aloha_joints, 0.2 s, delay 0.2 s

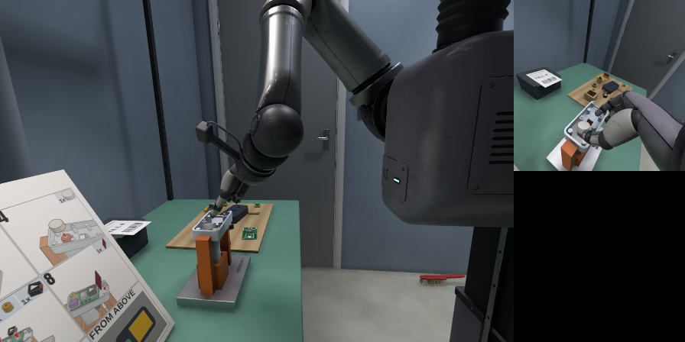R joints 144 1 46 132 93 74 25, 401 -55 171, 56 7 -83, 11 -99 -1, 19, tips 13 18 104, 13 61 105, 6 37 62, -9 34 55. Torso joints 808. Base. Camera 260 361 329, 15 -97 -21, -99 -15 -4
[2.513, 0.026, 0.801, 2.310, 1.627, 1.292, 0.433, 0.23, 0.013, 0.018, 0.104, 0.013, 0.061, 0.105, 0.006, 0.037, 0.062, -0.009, 0.034, 0.055, 0.808, 0.000, 0.000, 0.000]

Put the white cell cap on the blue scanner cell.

[2.470, 0.175, 0.809, 2.185, 1.822, 1.289, 0.252, 0.23, 0.013, 0.018, 0.104, 0.013, 0.061, 0.105, 0.006, 0.037, 0.062, -0.009, 0.034, 0.055, 0.808, 0.000, 0.000, 0.000]
